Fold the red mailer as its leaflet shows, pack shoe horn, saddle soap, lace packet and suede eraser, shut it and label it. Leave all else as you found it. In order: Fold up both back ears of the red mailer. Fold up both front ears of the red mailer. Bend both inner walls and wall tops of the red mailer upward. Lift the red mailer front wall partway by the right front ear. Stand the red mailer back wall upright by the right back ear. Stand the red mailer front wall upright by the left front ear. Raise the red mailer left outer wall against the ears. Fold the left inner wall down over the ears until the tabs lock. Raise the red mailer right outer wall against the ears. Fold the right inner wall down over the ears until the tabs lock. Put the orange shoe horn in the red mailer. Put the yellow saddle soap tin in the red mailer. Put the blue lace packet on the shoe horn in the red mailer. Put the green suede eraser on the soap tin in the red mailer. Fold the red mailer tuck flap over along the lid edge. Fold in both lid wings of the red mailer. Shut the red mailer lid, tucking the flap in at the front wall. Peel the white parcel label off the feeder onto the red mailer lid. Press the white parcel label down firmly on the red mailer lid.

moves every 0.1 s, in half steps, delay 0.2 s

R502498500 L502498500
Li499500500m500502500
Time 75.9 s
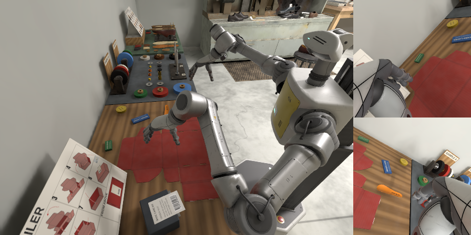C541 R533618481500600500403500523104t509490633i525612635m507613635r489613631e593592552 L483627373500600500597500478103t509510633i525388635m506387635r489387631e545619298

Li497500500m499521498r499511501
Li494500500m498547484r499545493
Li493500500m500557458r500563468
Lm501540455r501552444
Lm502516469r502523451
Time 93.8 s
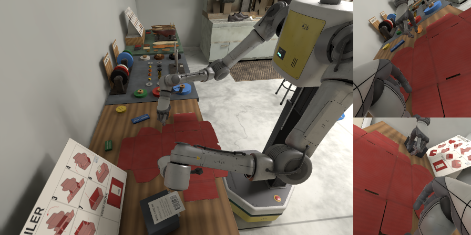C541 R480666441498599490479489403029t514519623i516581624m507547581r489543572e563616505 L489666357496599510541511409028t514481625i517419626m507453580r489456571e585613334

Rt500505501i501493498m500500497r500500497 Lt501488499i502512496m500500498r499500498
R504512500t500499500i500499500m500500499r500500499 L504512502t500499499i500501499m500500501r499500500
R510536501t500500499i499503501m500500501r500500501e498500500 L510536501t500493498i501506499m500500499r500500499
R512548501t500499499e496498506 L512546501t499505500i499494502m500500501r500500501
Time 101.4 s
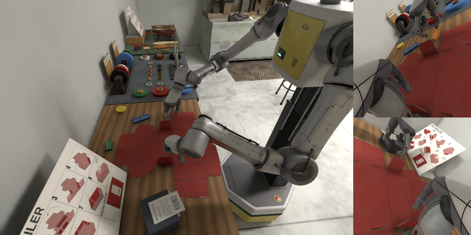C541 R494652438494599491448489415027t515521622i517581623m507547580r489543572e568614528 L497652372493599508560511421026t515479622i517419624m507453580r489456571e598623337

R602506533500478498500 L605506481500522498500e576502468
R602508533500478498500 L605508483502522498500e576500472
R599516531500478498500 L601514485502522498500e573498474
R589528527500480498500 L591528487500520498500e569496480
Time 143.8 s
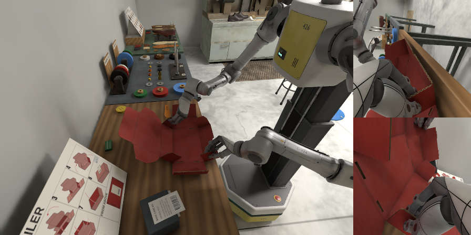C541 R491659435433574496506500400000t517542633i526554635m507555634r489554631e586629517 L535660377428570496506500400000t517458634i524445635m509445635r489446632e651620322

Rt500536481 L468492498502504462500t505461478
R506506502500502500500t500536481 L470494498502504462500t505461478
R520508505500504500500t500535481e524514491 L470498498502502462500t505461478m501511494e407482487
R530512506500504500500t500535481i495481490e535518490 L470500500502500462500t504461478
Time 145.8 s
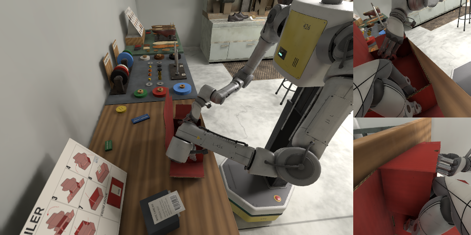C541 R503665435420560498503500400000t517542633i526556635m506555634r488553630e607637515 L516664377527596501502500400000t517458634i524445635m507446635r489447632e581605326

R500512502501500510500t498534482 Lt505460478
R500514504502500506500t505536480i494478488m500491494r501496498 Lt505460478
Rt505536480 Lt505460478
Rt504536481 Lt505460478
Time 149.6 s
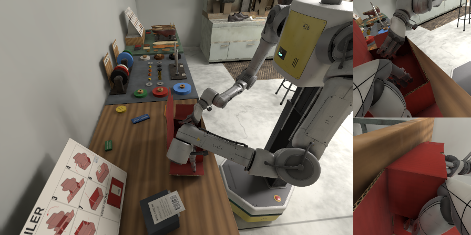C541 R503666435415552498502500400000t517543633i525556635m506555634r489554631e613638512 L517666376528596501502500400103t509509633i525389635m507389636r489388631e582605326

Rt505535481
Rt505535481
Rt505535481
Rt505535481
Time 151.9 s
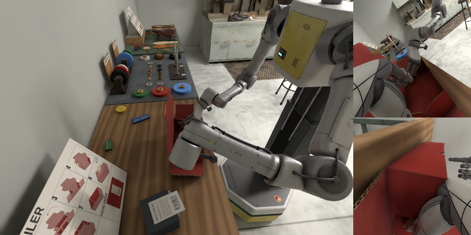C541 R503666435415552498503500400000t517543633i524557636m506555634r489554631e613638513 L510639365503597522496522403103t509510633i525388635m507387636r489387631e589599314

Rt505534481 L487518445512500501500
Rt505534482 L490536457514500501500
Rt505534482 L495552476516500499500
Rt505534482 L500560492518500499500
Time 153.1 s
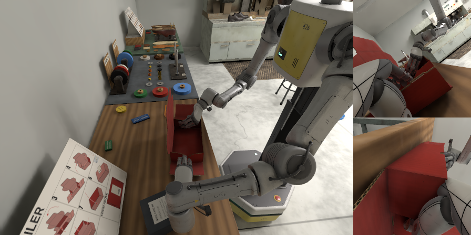C541 R503666435415552498502500400000t518543633i525557636m506555634r489554631e613638513 L507664355502584555496555416103t509510633i525388635m507387636r489387631e577602328

Rt505534482 L506494542512500499500
Rt505534482 L504494542508500500500
Rt505534482 L504486538
Rt505534482 L504470530
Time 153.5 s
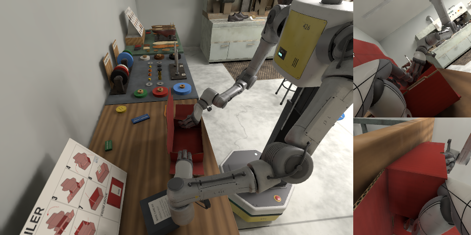C541 R503666435415552498502500400000t517543633i525557636m506555634r489554631e613638512 L508663363503580561496561421103t509510633i525388635m507387636r489387631e578605330

Rt505534482 L505454526504498500500e523506483
Rt505534482 L504448530512496503500e527508483
Rt505534482 L504450532520492507500e530516492
Rt505534482 L506456530527488511500
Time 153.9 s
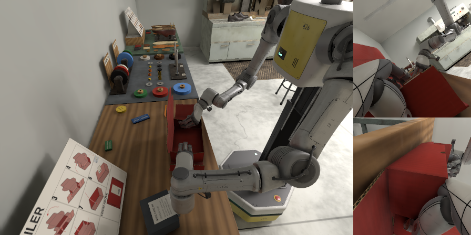C541 R503666435415552498502500400000t517543633i525557636m506555634r489554631e613638512 L508656369502578562496562422103t509511633i525388635m507387636r489387631e583608328

Rt505534482 L506460530533486514500
Rt505534482 L506468532535484512500t500497501
Rt505534482 L506478534535484512500
Rt505534482 L506490536535482512500
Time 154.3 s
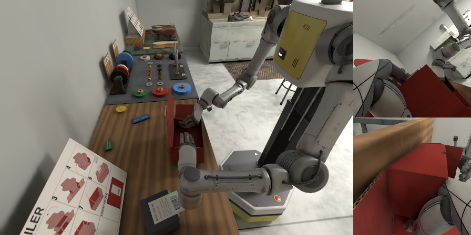C541 R503666435415552498502500400000t518543633i525557636m506555634r489554631e613639512 L509647376491565576497576435103t508512632i525388635m507387636r489387631e591613327

Rt505534482 L504496530528486507500t501496501
Rt505534482 L503498516516492503500
Rt505534482
Rt505534482
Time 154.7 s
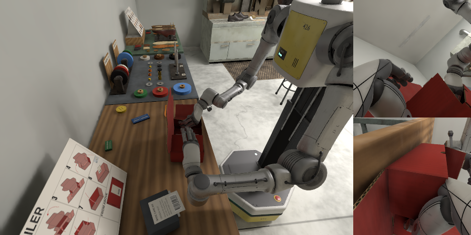C541 R503666435415552498502500400000t518543633i525557636m506555634r489554631e613639512 L509644382479547586498588452103t509510633i525388635m507387636r489387631e598621334

Rt505534482
Rt505534482 Li501502500m500514500r500510501
Rt505534482 Li501515503m500518501r500518503
Rt505534482 Li504518503m501515501r499518502
Rt505534482 Li503518502m501510502r499517501
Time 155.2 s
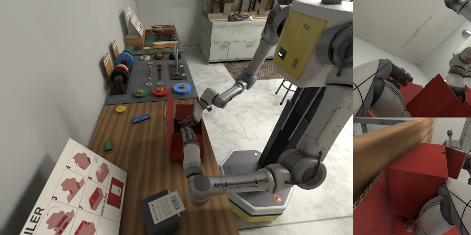C541 R503666435415552498502500400000t518543633i525557636m506555634r489554631e613639512 L509644382478545586498588453103t509510633i525389635m507391636r489389632e598622334

Rt505534482 Li501518500m501510502r499516500
Rt505534482 Li499517499m500511501r500514500
Rt504534482 Li498514499m500512500r501513499
Rt504534482 Li498512499m499512499r501513499
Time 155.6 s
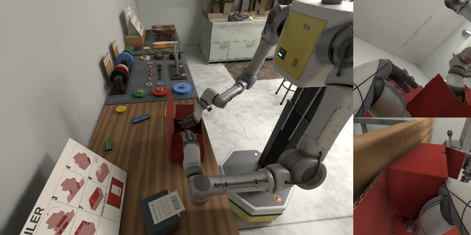C541 R503666435415552498502500400000t518543633i525557636m506555634r489554631e613639512 L509644382478546586498588453083t509510633i529412638m508410638r488413634e598622334

Rt504534483i495477489m500492496 Li498510499m499512499r500513499
Rt504534483 Li498511499m499512499r500512498
Rt504534482 Li499509499m500512498
Rt504534482i495477488m499491495r500494497 Lm500510498
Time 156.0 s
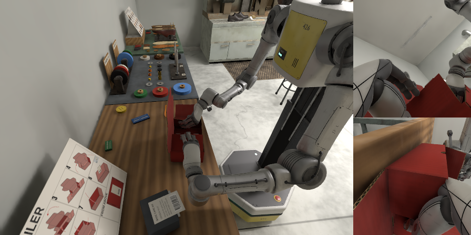C541 R503666435415552498502500400000t517543633i525557636m506555634r489554631e613639512 L509644382478546586498588453066t509511633i526430637m507425637r488431633e598622334

Rt504534482
Rt504534482 L500500506496500502500t501493501i500504500r500503500
Rt504534482 L499504510488500501500t501491501i500506500m500505500r500504500
Rt504534482 L497506514482498501500i499506500m500505500r500505500
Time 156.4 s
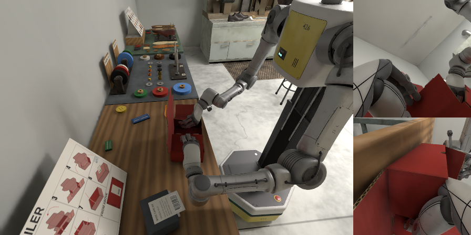C541 R503666435415552498502500400000t517543633i525557636m506555634r489554631e613639512 L509644382478546586498588453055t509510633i525439636m507438635r489438631e598622334

Rt504534482 L497508516480498501500t501492501m500505500r500504500
Rt504534482 L497508516480498503500t500490502i499505498m500502499r500504500
Rt504534482 L499508516480498503500t500490502i499505498r500505500
Rt504534482 L499510518480498503500t500491501
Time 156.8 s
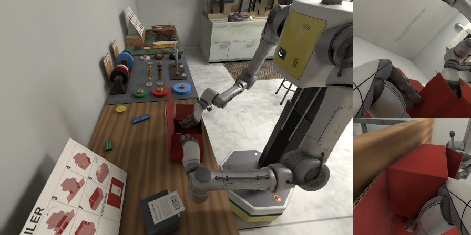C541 R503666435415552498502500400000t517543633i525557636m506555634r489553631e613639513 L508645383477555580498582443045t510505633i525444636m507444635r489443631e600621333

Rt504534482 L497510518480500501500t500491501
Rt504534482 L497512520478498503500t500491501
Rt504534482 L495518522470496504500t500491502
Rt504534482 L495524522466496508500t500492501e505492486
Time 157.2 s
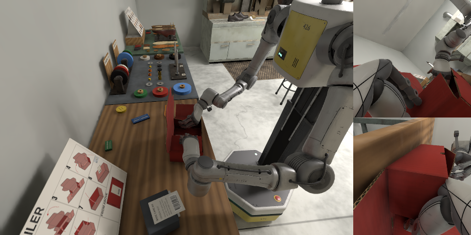C541 R503666435415552498502500400000t517543633i525557636m506555634r489553631e613639512 L508648385475566570497572431041t510504633i524448635m507444634r489448631e601620330

Rt504534482 L493526522464496508500t500493501
Rt504534482 L491526518468496508500t500493501
Rt504534482 L491522516474496509500t500493501
Rt504534482 L491518512478498507500t500493501
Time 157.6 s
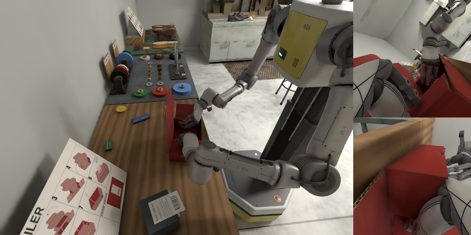C541 R503666435415552499502500400000t517543633i525557636m506555634r489553631e613639512 L506652387469580552496553415039t510502634i524448634m507444635r489448631e602618327

Rt504534482 L492518508480498507500t500493501
Rt504534482 L490518505480498507500t500494501
Rt504533482 L490518505480498507500t499495501
Rt504533482 L492514504482498507500t499496500
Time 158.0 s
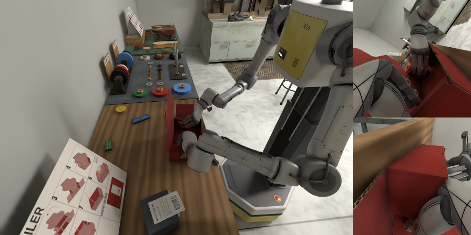C541 R503666435415552499501500400000t517543633i525557636m506555634r489553631e614639512 L504656388464586536496537407038t510501634i524448634m507444635r489448631e602618327

Rt504533482 L494512502484498509500t499496500i500501499
Rt504533482 L496512500485498511500t499497500
Rt504533482 L496512500485498511500t499498500i500502499
Rt504533482 L496512500485498511500t499496500i500502500m500501500
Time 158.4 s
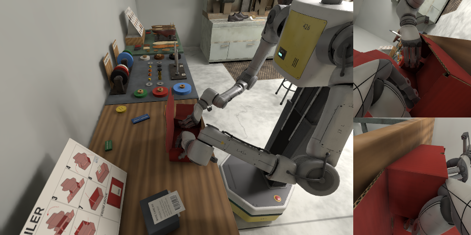C541 R503666435415552499501500400000t517543633i525557636m506555634r489553631e614639512 L502660388459588524496524403035t511498634i524448634m507444635r489448631e601618327

Rt504533482 L496510498485498511500t500494501
Rt504533482r500495498 L496508498486498509500t499495500m500502499
Rt504533482 L498506498488498509500t499495500i499504499m500502500
Rt504533482 L498504498490500509500t502484498i499506498m499507499
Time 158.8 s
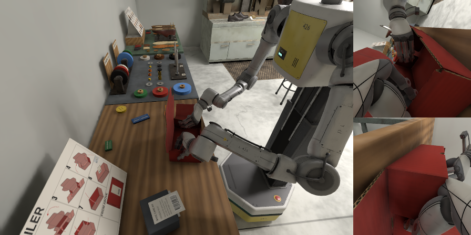C541 R503666435415552499501500400000t518543633i525557636m506555634r489553631e614639512 L501662387452586514496514401031t511495635i525449634m507445635r489448631e603619327

Rt504533482 L500504498492500510500t501484498
Rt504533482 L500504498492500508500t501485498i498506497
Rt503533482 L500504498490500507500t500487499i497508497m500502500
Rt503533482 L498504498492500508500t500486498i497509496m500502499
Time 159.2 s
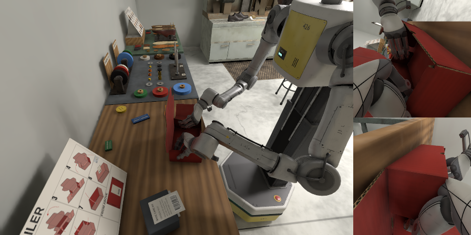C541 R503666435415552499501500400000t518543633i525557636m506555634r488553631e614639512 L500663386446584507496505400020t512486634i525450634m506451634r489448631e605620328

Rt503533482 L498502496496500508500t500486498i497510495m500503498
Rt503533482 L498502494500500508500t500486498i497511495
Rt503533482 L498502492500500508500t500485498m500503498
Rt503533483 L498500492500500506500t500485498i496512495m500504498
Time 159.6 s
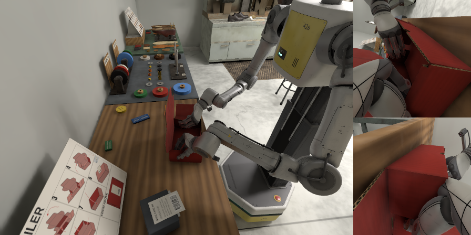C541 R503666435415552499501500400000t517543633i525557636m506555634r488553631e613639512 L500664385442581503495500400016t513484634i525450634m506452634r489448631e606621328

Rt503533483 L498500492500500506500t499485498i494513494m499505498
Rt503533483 L498500492500500506500t499485497i494514493m499506497
Rt503533483 L498500492t499484497
Rt503533483 Lt499484497i494514493m500506496
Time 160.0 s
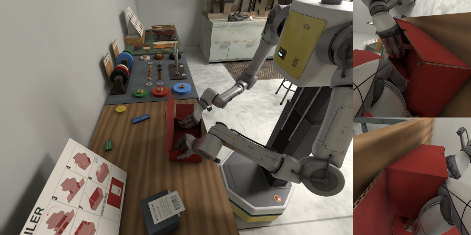C541 R503666435415552499501500400000t517543633i525557636m506555634r488553631e614639511 L500664384438579503495501400013t513481634i526450634m506452634r489448631e608621328

Rt503533483 Lt499484497i494516492m500507496
Rt503533483 Lt499483496m499508495
Rt503533483 L498502494499500510500t499482496i495517491
Rt503533483 L500506494499502524500t499481496i494516492
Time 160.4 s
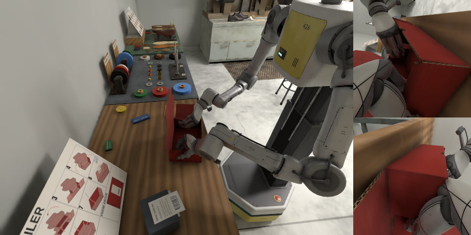C541 R503666435415552499501500400000t517543633i525557636m506555634r488553631e614639511 L500664384437578503495501400012t514479634i525450634m507452634r489448631e609621327

Rt503533483 L502510494500506534500t498483497i495514493
Rt503533483 L504518494502510536500t498486498i496511495m498507496
Rt503533483 L502524494502508532500t498488498i497510495m498506496
Rt503533483 L502530494503504524500t497489498i496508496m498504497
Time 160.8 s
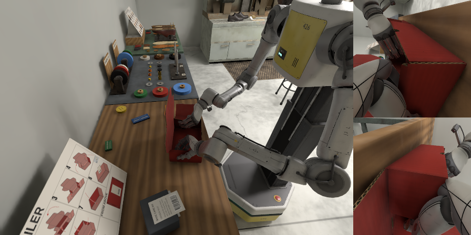C541 R503666435415552499501500400000t517543633i525557636m506555634r488553631e613639511 L500664384427568505493500400010t514478633i524451634m507452634r489448631e614623327

Rt503533483 L500530496501500518500t497490498i497503498
Rt503533483 L500532496501500514500t500488498i499504498m501499501
Rt503533483 L502534498t500490498i500504498
Rt503533483r501494497 L502534498503502514500t500491498
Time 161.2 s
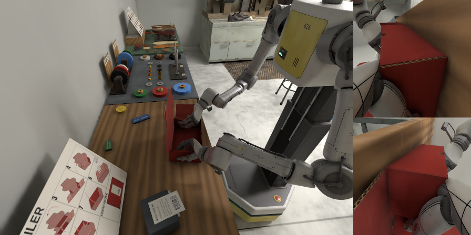C541 R503666435415552499501500400000t517543633i525557636m506555634r488553631e613638511 L500666383417555508490500400006t514477633i522455632m505455632r489448631e618623326

Rt502533483 Lt499492499
Rt502533483 Lt499492499
Rt502533483 Lt499492499
R500510500500502504500t501518493i498488495m500496498r500497498 L500528502511500511500t499492499
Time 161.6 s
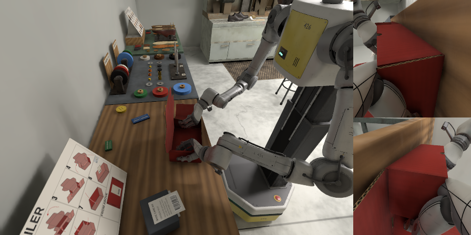C541 R503666435415552499501500400000t517543633i525557636m506555634r489553631e613639511 L500666383416554506490495401006t514476633i523454633m507453633r489448631e618624327

R498506498500514504500t500501500i500499500m500499500r499500500 L498524504512500509500t499492499
R498502498500516502500t500499500i500501500m500501500r500501500 L494518506514500507500t499492499
R498498498500510498500 L490514507514502505500t499493499i499505498
R496494498499502490500t500500499i499501499m500501499r501501500 L488510507508504508500t499493498
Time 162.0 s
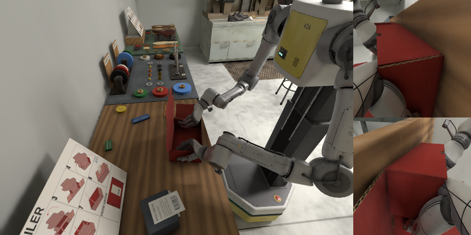C541 R504666435415553503497500400000t517542633i525557636m506556635r489554631e616640507 L500667383417556505490494401006t514475633i523453633m507453633r489448631e618624327

R496490500497500484500i499501499e463492528 L492510508t499493498
R496482502497500478500t500497499i500506500m500505500r500505500e440486543 Lt499493498
R496476502497500472500t499491500i500511500m500510501r500508499e425478548 Lt499492499
R500466502496500466500t498488501i500512500m500513501r500513500e424476542 L500510506502500508500t499492499
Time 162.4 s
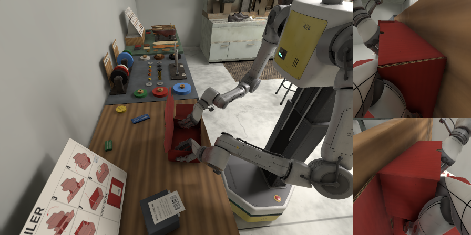C541 R503665435419558506492500400002t517540633i524559635m506557634r489556631e615640505 L499667383418557508490499400006t514476633i524454633m507453633r489448631e616623326

R506458504494498464500t498488501i500511500m501513501r500515500 Lt499492499
R512450505492498464500t498489501i500510500m501512500r500514501 Lt499492498
R514448507492498464500t498489500i500510500m501511500r500512500 Lt499492498
R516450507490498463500t498489500i500510500m500511500r500512500 Lt499492498
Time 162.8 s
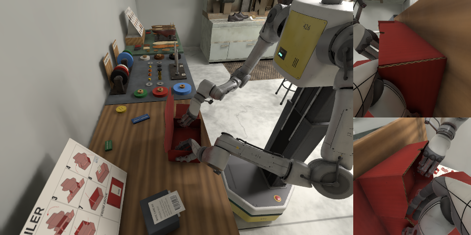C541 R504659435434575504492499400027t515528634i525572635m506571635r489569631e600635514 L499667383419557508490499401006t514476633i524454633m507453633r489448631e616623326

R514450507490498463500t498489500i500511500m500511500r500512500 Lt499492499
R511450513490498463500t498489500i500511500m500511500r500512500 Lt499492499
R509454524488498465500t498489500i500511500m500511500r500511500 Lt499492499
R506462538486496467500t498489500i500510500m500511500r500511500 Lt499492499
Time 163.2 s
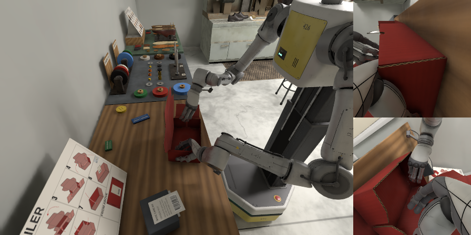C541 R508649436455589498493494400054t513515634i525585635m507585635r489586631e590631518 L499667383418557508490500401006t514476633i524455633m507453633r489448631e616623326

R501468552483496471500t498490500i500510500m500510500r500510500e484482537 Lt499492498
R499474562481496473500t498490500i500511500m500510500r500510500e494484540 Lt499492498
R497480566481496475500t498490499i500510500m500510500r500510500 L498512506502500508500t499492498
R497488568483496479500t499493499m500510500r500509500 Lt499492499
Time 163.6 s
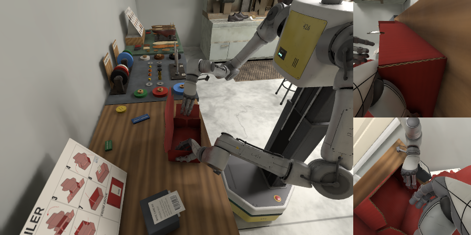C541 R510641442476596488493486401083t510501634i525599636m507600635r489600632e584626524 L499667383418557508490500401006t514476633i524455632m507453633r489448631e616623326

R496498572485496483500i500505499r500506500 Lt499492499
R498512574485498485500 Lt499492499
R498526572485498489500t500499500 Lt499492499
R499544556484498493500i500501500 Lt499492499
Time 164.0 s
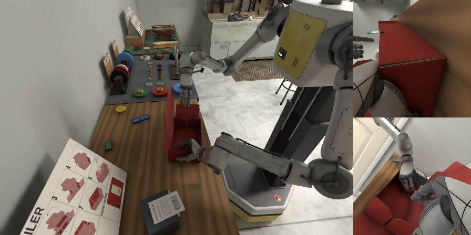C541 R511638456491597475493475403104t509491633i525610635m507612636r489612632e585623534 L499667383419557508490500401006t514476633i524455632m507453633r489448631e616622326

R498560530482498497500 Lt499492498
R500570508480500499500e527522479 Lt499492498
R500574498480500499500e524524471 Lt499492498
R502574498480500501500 Lt499492499
